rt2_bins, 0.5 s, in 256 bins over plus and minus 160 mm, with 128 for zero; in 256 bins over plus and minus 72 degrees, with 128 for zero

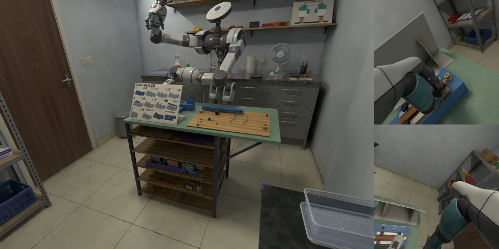R 650 -221 1494, 0 0 -100, 100 0 0, 119, tips 21 -14 152, 30 130 154, 6 130 155. L 644 -193 913, 11 2 -99, -99 -9 -11, 22, tips 22 -37 153, 34 -79 155, 9 -79 154. Base. Camera 1834 1043 1395, -70 -58 -41, -63 78 -4

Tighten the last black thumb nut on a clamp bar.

0 128 128 128 128 128 128 0 128 128 128 128 128 128 128 128 128 128 128 128 128 128 128 255 130 111 122 127 137 126 128 136 125 128 128 128
